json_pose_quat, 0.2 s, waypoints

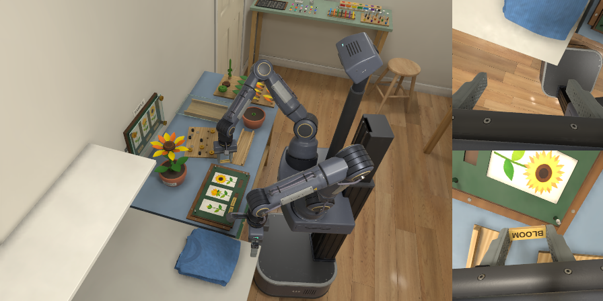R 444 -135 75, 0 0 -100, 98 20 0, 49. L 321 402 253, 0 0 -100, 0 -100 0, 110. Base. Camera 418 1011 1335, 1 -69 -72, -100 -4 2
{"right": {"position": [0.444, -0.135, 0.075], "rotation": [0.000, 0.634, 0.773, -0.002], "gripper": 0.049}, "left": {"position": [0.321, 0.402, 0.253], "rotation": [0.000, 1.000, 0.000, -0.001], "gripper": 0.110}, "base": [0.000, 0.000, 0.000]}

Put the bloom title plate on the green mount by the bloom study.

{"right": {"position": [0.415, -0.101, 0.073], "rotation": [-0.002, 0.477, 0.879, 0.000], "gripper": 0.044}, "left": {"position": [0.321, 0.402, 0.254]}}
